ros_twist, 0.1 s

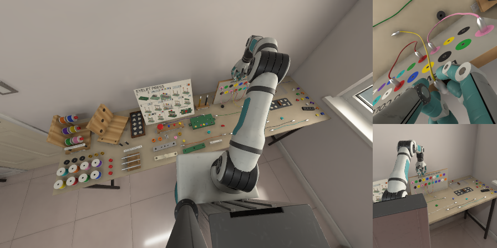R 711 -256 276, 4 1 -100, 98 18 4, 38, tips 0 28 100, 15 -5 146, 16 21 147, -16 22 146, -16 -5 146. Base. Camera 9 180 917, 48 -4 -88, -8 -100 0

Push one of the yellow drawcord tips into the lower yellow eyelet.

twist: {linear: {x: -0.008, y: 0.002, z: -0.009}, angular: {x: 0.07, y: -0.27, z: 0.00}}
gripper: {position: 0.038}
thumb: {thumb_x: 0.000, thumb_y: 0.000, thumb_z: 0.000}
index: {index_x: 0.000, index_y: 0.000, index_z: 0.000}
middle: {middle_x: 0.000, middle_y: 0.000, middle_z: 0.000}
ring: {ring_x: 0.000, ring_y: 0.000, ring_z: 0.000}
little: {little_x: 0.000, little_y: 0.000, little_z: 0.000}
cmd_vel: {linear: {x: 0.000, y: 0.000}, angular: {z: 0.00}}
